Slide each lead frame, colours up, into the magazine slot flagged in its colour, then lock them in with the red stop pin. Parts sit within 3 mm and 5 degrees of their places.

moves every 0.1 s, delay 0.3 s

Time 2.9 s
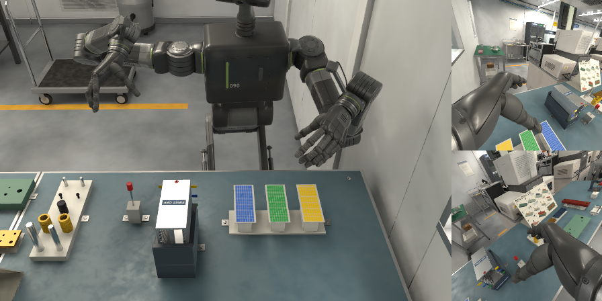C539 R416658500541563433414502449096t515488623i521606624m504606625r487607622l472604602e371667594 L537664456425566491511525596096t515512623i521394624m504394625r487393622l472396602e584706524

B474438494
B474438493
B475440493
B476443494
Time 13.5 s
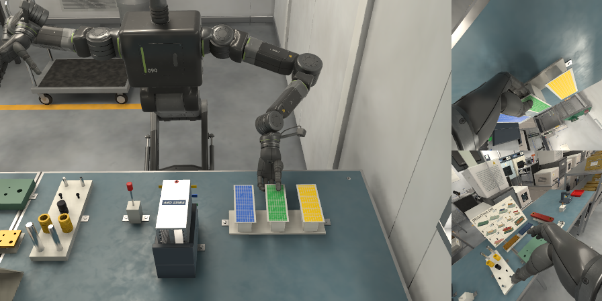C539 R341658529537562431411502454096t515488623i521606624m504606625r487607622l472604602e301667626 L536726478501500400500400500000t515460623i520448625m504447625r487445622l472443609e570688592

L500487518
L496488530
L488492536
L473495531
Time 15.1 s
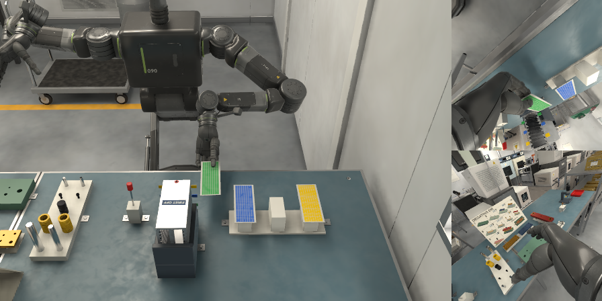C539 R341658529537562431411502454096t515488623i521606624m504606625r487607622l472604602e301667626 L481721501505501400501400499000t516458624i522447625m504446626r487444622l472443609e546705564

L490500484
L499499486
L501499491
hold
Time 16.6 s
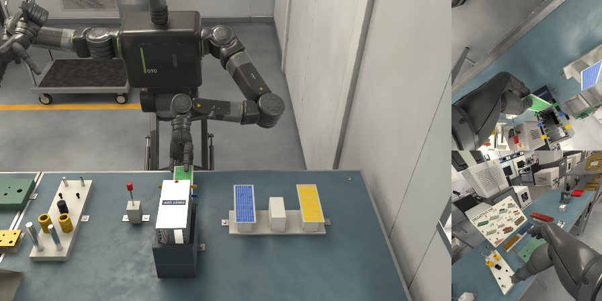C539 R341658529538562431411502454096t515488623i521606624m504606625r487607622l472604602e301667625 L466721495506502400501400498000t516458624i522447625m504446626r487444622l472443609e534707555

L500501492498503503500
L500501489
L500500488
L500499490500501500500
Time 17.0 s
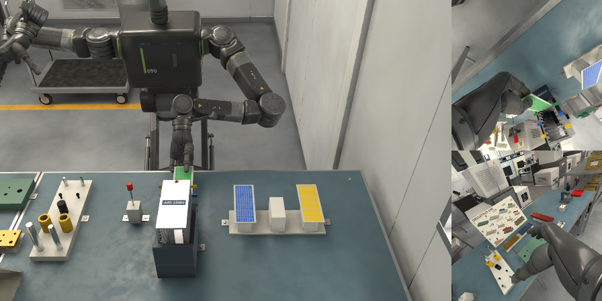C539 R341658529538562431411502454096t515488623i521606624m504606625r487607622l472604602e301667625 L466721494504501400502400499000t516458624i522447625m504446626r487444622l472443609e535707556

L501499493
hold
L501499499
hold
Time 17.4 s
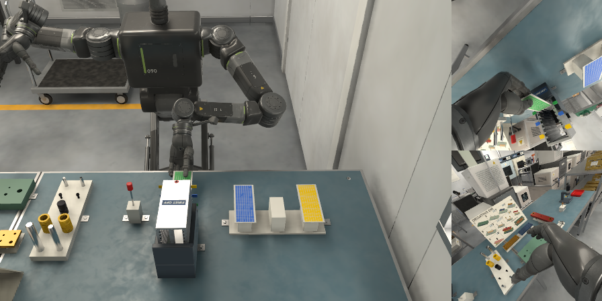C539 R341658529538562432411502454096t515488623i521606624m504606625r487607622l472604602e301667626 L466722489502500400503400500000t516458624i522447625m504446626r487444622l472443609e535706555

hold
L501499490
L501499478
L501499470
L501500466
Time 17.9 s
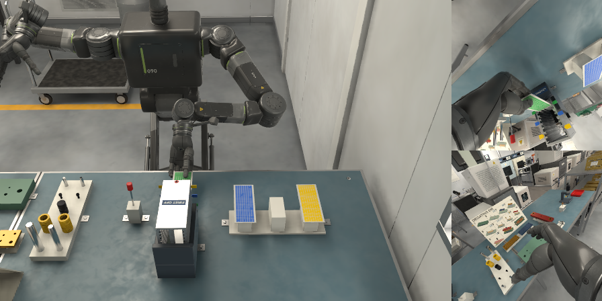C539 R341658529538562431411502454096t515488623i521606624m504606625r487607622l472604602e301667625 L466721487502500400503400500000t516458624i522447625m504446626r487444622l472443609e535706555

L501500466
L501499469
L501499476
L501499485
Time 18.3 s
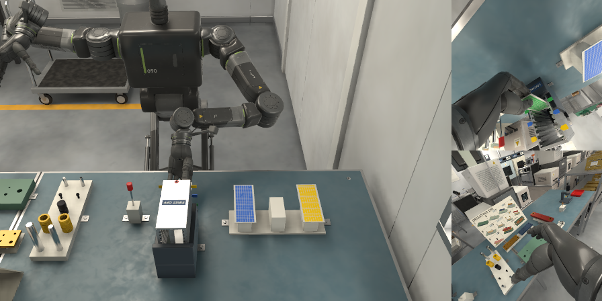C539 R341658529537562431411502454096t515488623i521606624m504606625r487607622l472604602e301667625 L466722473503500400503400500000t516458624i522447625m504446626r487444622l472443609e531704552

L501499492
L501499495
L501499498
hold
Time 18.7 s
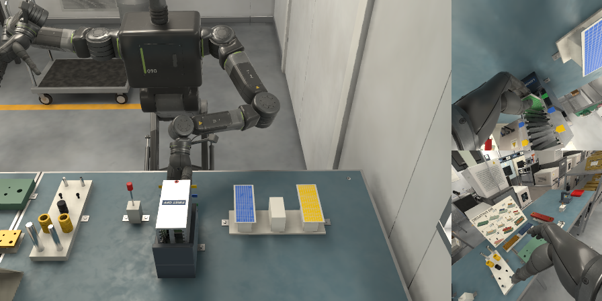C539 R341658529537562432411502454096t515488623i521606624m504606625r487607622l472604602e301667625 L467722465502500400503400500000t516458624i522447625m504446626r487444622l472443609e529703550

L501499500
hold
Lt497508500i500494500m500493500r500493500l501494500
Lt498510499r501494499
Lt499509499i499494501r501494499l500494500
Lt499508500i500494500m500496500r500497500l499495500
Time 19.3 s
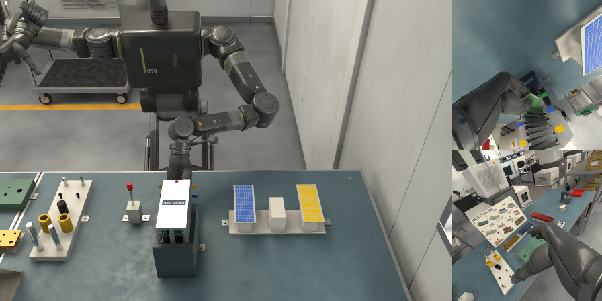C539 R341658529538562432411502454096t515488623i521606624m504606625r487607622l472604602e301667625 L467722464502500400503400500000t515458624i522447625m504445626r487444622l472443609e529703550

Lt499502501i500496500m500498500
Li500498500m500499500r499500501l500498500
hold
hold
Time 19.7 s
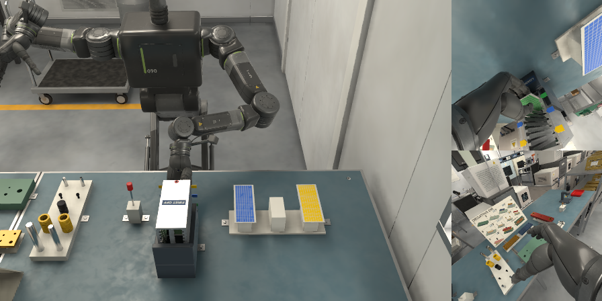C539 R341658529538562432411502454096t515488623i521606624m504606625r487607622l472604602e301667625 L467722464502500400503400500013t514468623i521440625m504438626r488437621l473436609e529703550

hold
hold
L501499510
L501499520
L501499526
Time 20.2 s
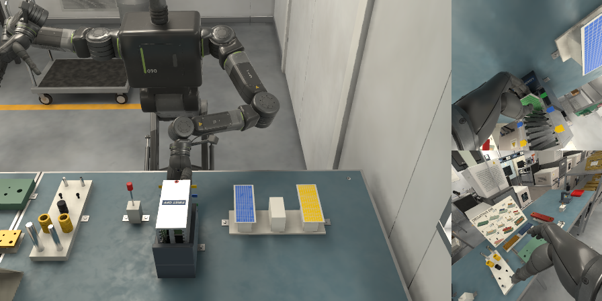C539 R341658529538562432411502454096t515488623i521606624m504606625r487607622l472604602e301667625 L467722464502500400503400500016t513468624i521438625m504437626r487437622l473434609e529703550

L502499526501500500500
L502495517507500500500
L502490506514500499500
L502487497518501498500
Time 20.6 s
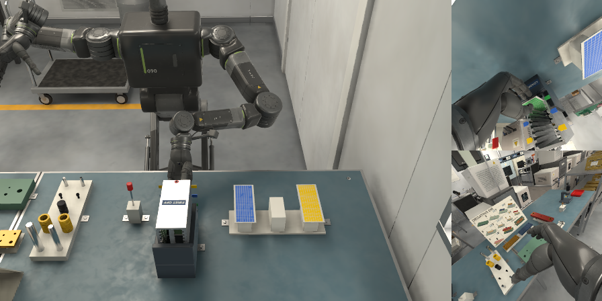C539 R341658529538562432411502454096t515488623i521606624m504606625r487607622l472604602e301667625 L467721474502501400503400499015t513468624i521438625m504437626r487437622l473434609e532704552

L502488492518501498500
L501492485511500499500
L501497479
L501499477
